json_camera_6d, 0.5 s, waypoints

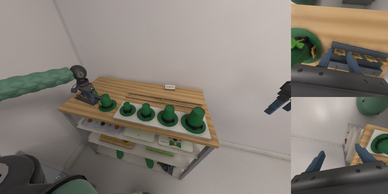R 561 52 409, 0 77 64, -98 12 -14, 89. L -407 11 723, 0 77 64, -91 -26 32, 44. Base. Head 14 39. Camera 518, 0 -77 -64
{"right": {"position": [0.561, 0.052, 0.409], "rotation": [0.186, 0.625, -0.758, -0.983, 0.119, -0.143], "gripper": 0.089}, "left": {"position": [-0.407, 0.011, 0.723], "rotation": [-0.410, 0.584, -0.701, -0.912, -0.261, 0.315], "gripper": 0.044}, "base": [0.000, 0.000, 0.000], "head": [0.249, 0.687]}

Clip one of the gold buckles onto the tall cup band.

{"right": {"position": [0.562, 0.053, 0.408], "rotation": [0.170, 0.625, -0.762, -0.985, 0.108, -0.132], "gripper": 0.089}, "left": {"position": [-0.407, 0.011, 0.722], "rotation": [-0.400, 0.590, -0.701, -0.916, -0.258, 0.306], "gripper": 0.032}, "base": [0.000, 0.000, -0.001], "head": [0.251, 0.688]}
